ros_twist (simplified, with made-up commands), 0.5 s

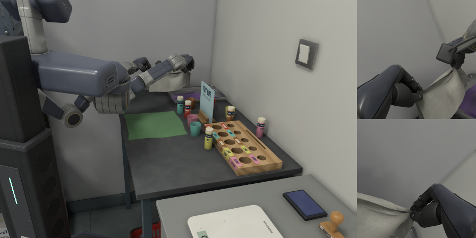R 796 -286 1011, 62 -12 -78, 79 7 61, 0, tips 15 37 125, 21 50 125, 4 50 125, -12 47 122, -28 49 109. L 699 -117 1009, 64 -36 -68, -73 -3 -68, 0, tips 14 -37 125, 21 -51 126, 4 -51 126, -12 -47 122, -28 -49 109. Base. Camera -693 -637 1451, 87 22 -44, 26 -96 3

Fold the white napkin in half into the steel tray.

right_twist: {linear: {x: 0.060, y: -0.078, z: -0.011}, angular: {x: -0.05, y: -0.13, z: -0.13}}
right_gripper: {position: 0.000}
right_thumb: {thumb_x: 0.000, thumb_y: 0.000, thumb_z: 0.000}
right_index: {index_x: 0.000, index_y: 0.000, index_z: 0.000}
right_middle: {middle_x: 0.000, middle_y: 0.000, middle_z: 0.000}
right_ring: {ring_x: 0.000, ring_y: 0.000, ring_z: 0.000}
right_little: {little_x: 0.000, little_y: 0.000, little_z: 0.000}
left_twist: {linear: {x: 0.058, y: -0.081, z: -0.010}, angular: {x: -0.06, y: -0.04, z: -0.17}}
left_gripper: {position: 0.000}
left_thumb: {thumb_x: 0.000, thumb_y: 0.000, thumb_z: 0.000}
left_index: {index_x: 0.000, index_y: 0.000, index_z: 0.000}
left_middle: {middle_x: 0.000, middle_y: 0.000, middle_z: 0.000}
left_ring: {ring_x: 0.000, ring_y: 0.000, ring_z: 0.000}
left_little: {little_x: 0.000, little_y: 0.000, little_z: 0.000}
cmd_vel: {linear: {x: 0.000, y: 0.000}, angular: {z: 0.000}}
